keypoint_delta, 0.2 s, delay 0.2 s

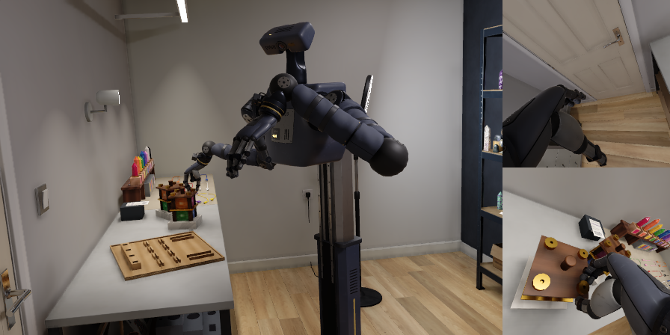R -312 446 2263, 0 100 1, -88 0 48, 29, tips 15 25 124, 24 69 125, 6 69 125, -10 41 65, -21 39 59. L -13 189 1163, 0 100 0, 84 0 54, 96, tips 15 12 123, 21 -106 124, 4 -106 125, -13 -107 122, -28 -104 102. Base. Camera 625, -1 16 99, 100 6 0

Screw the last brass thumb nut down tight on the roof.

R500495505499501531499500461t500500500i500500500m500500500r500499500l500500500 L500500500
